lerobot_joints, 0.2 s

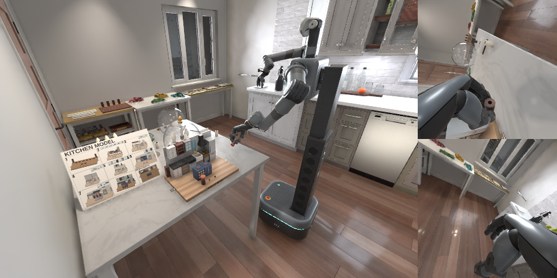R joints 91 86 -86 120 -114 82 -85, 514 -250 1200, 1 0 -100, 78 -63 1, 61, tips 16 8 124, 27 85 125, 6 86 124, -13 40 66. L joints -52 75 -15 125 -30 -50 69, 298 461 953, 2 58 -82, -100 4 1, 15, tips 16 -31 124, 25 -64 125, 6 -60 124, -14 -43 56. Torso joints 832. Base. Camera -320 1352 1524, 62 -64 -45, -73 -68 -5
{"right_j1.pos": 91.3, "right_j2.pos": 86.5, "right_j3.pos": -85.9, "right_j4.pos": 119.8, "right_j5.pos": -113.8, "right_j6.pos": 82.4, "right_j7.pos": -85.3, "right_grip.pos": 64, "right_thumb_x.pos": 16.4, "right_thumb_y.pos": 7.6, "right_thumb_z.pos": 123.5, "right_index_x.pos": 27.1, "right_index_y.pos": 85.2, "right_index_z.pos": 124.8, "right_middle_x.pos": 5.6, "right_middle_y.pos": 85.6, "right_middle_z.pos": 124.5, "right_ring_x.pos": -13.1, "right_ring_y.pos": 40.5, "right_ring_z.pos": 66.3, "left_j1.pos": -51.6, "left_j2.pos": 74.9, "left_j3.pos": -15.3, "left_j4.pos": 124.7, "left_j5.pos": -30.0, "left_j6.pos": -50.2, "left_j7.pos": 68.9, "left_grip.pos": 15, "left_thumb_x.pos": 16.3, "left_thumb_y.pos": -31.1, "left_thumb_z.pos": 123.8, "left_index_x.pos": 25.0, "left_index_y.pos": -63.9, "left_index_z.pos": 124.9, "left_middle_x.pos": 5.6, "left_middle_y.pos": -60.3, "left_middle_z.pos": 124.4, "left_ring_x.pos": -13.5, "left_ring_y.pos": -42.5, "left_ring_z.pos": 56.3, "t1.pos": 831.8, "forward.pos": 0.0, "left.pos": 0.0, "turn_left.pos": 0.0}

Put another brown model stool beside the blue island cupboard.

{"right_j1.pos": 91.4, "right_j2.pos": 86.8, "right_j3.pos": -85.8, "right_j4.pos": 120.2, "right_j5.pos": -113.9, "right_j6.pos": 82.4, "right_j7.pos": -85.1, "right_grip.pos": 64, "right_thumb_x.pos": 16.5, "right_thumb_y.pos": 7.0, "right_thumb_z.pos": 123.5, "right_index_x.pos": 27.4, "right_index_y.pos": 85.3, "right_index_z.pos": 124.8, "right_middle_x.pos": 5.6, "right_middle_y.pos": 85.3, "right_middle_z.pos": 124.5, "right_ring_x.pos": -13.3, "right_ring_y.pos": 40.4, "right_ring_z.pos": 65.7, "left_j1.pos": -51.8, "left_j2.pos": 74.8, "left_j3.pos": -15.2, "left_j4.pos": 124.8, "left_j5.pos": -30.3, "left_j6.pos": -50.2, "left_j7.pos": 69.0, "left_grip.pos": 0, "left_thumb_x.pos": 17.9, "left_thumb_y.pos": -45.1, "left_thumb_z.pos": 119.8, "left_index_x.pos": 24.0, "left_index_y.pos": -54.1, "left_index_z.pos": 122.0, "left_middle_x.pos": 5.6, "left_middle_y.pos": -54.9, "left_middle_z.pos": 121.6, "left_ring_x.pos": -13.4, "left_ring_y.pos": -42.4, "left_ring_z.pos": 56.6, "t1.pos": 831.8, "forward.pos": 33.2, "left.pos": 0.7, "turn_left.pos": 2.8}
